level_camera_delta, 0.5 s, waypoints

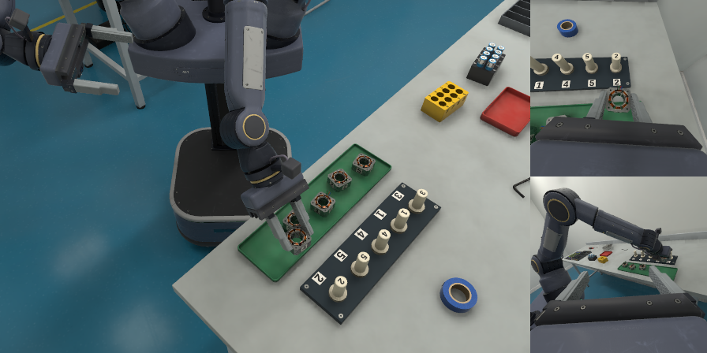R -271 499 665, 99 14 -5, -8 22 -97, 110. L 55 706 418, 42 75 -52, -78 1 -62, 42. Camera 795, 0 78 62, 100 0 0

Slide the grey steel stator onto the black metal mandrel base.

R501500500500500500500 L667483520500509500490
